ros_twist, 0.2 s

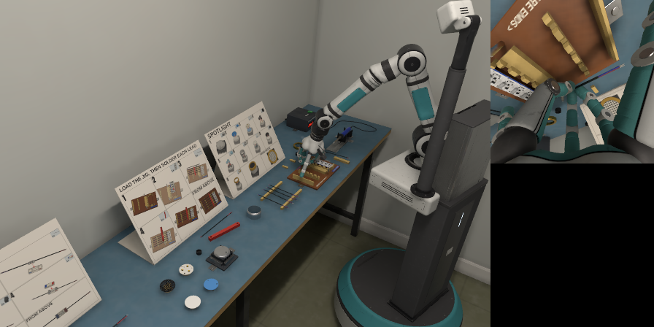R 455 293 55, 24 8 -97, 92 29 26, 6, tips 0 -6 145, 116 -38 125, 7 11 148, -9 11 149, -109 -35 131. Base. Camera -687 1547 1105, 66 -52 -53, -61 -79 1

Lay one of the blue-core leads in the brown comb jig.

twist: {linear: {x: 0.005, y: -0.001, z: -0.057}, angular: {x: 0.00, y: 0.00, z: 0.24}}
gripper: {position: 0.000}
thumb: {thumb_x: 0.000, thumb_y: 0.000, thumb_z: 0.000}
index: {index_x: 0.000, index_y: 0.000, index_z: 0.000}
middle: {middle_x: 0.000, middle_y: 0.000, middle_z: 0.000}
ring: {ring_x: 0.000, ring_y: 0.000, ring_z: 0.000}
little: {little_x: 0.000, little_y: 0.000, little_z: 0.000}
cmd_vel: {linear: {x: 0.000, y: 0.000}, angular: {z: 0.00}}
